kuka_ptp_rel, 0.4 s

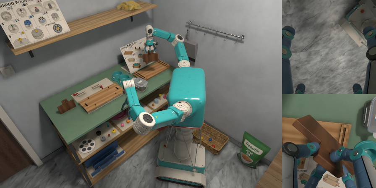R joints 92 97 -58 93 -70 115 -171, 387 -488 305, 1 0 -100, 97 23 0, 43, tips 0 -29 122, 10 0 116, 0 28 123, -9 0 116. L joints 108 80 -73 118 -61 97 -26, 367 264 251, 0 0 -100, 0 -100 0, 126, tips 0 73 123, 73 0 123, 0 -73 123, -73 0 123. Torso joints 349. Base. Camera 29 1149 1167, 22 -74 -64, -97 -23 -7

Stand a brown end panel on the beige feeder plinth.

R: PTP_REL {A1 0.04, A2 -0.14, A3 0.06, A4 0.03, A5 0.00, A6 -0.03, A7 0.20}
R: GRIP(28.5)
R: SET_ring({ring_x 0.0, ring_y 0.0, ring_z -1.0})
L: PTP_REL {A1 0.10, A2 0.39, A3 0.16, A4 0.48, A5 0.20, A6 0.04, A7 0.17}
SET_base({forward -0.9, left 1.9, turn_left -2.82})
